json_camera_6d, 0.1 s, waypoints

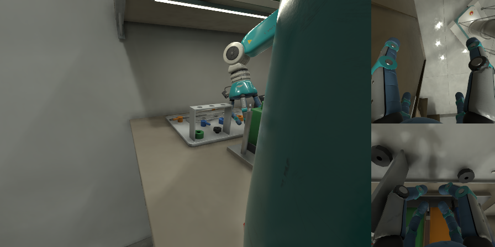R 199 -10 491, 15 99 1, 91 -14 -40, 30, tips 0 -22 123, 21 0 123, 0 22 123, -21 0 123. L -444 48 -295, 0 94 35, 51 -30 81, 126, tips 0 73 123, 73 0 123, 0 -73 123, -73 0 123. Base. Head -60 20. Camera 219, 0 -94 -35
{"right": {"position": [0.199, -0.010, 0.491], "rotation": [0.391, -0.071, 0.918, 0.908, -0.135, -0.397], "gripper": 0.030, "thumb": [0.000, -0.022, 0.123], "index": [0.021, 0.000, 0.123], "middle": [0.000, 0.022, 0.123], "ring": [-0.021, 0.000, 0.123]}, "left": {"position": [-0.444, 0.048, -0.295], "rotation": [-0.862, -0.177, 0.475, 0.507, -0.302, 0.808], "gripper": 0.126, "thumb": [0.000, 0.073, 0.123], "index": [0.073, 0.000, 0.123], "middle": [0.000, -0.073, 0.123], "ring": [-0.073, 0.000, 0.123]}, "base": [0.000, 0.000, 0.000], "head": [-1.039, 0.357]}

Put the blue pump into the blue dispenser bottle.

{"right": {"position": [0.203, 0.002, 0.493], "rotation": [0.406, 0.000, 0.914, 0.897, -0.190, -0.399], "gripper": 0.030, "thumb": [0.000, -0.022, 0.123], "index": [0.022, 0.000, 0.123], "middle": [0.000, 0.022, 0.123], "ring": [-0.021, 0.000, 0.123]}, "left": {"position": [-0.445, 0.048, -0.295], "rotation": [-0.862, -0.177, 0.475, 0.507, -0.302, 0.808], "gripper": 0.126, "thumb": [0.000, 0.073, 0.123], "index": [0.073, 0.000, 0.123], "middle": [0.000, -0.073, 0.123], "ring": [-0.073, 0.000, 0.123]}, "base": [-0.001, 0.000, 0.001], "head": [-1.034, 0.358]}
